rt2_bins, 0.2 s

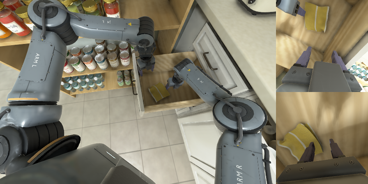R 600 -38 512, 1 -1 -100, 58 -82 1, 50. L 539 165 656, 6 -9 -99, -83 56 -10, 70. Base. Head 31 69. Camera 208 29 1184, 31 19 -93, 52 -85 0

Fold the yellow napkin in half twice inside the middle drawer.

0 133 142 125 127 123 155 118 128 128 128 128 128 128 64 128 128 128 128 128
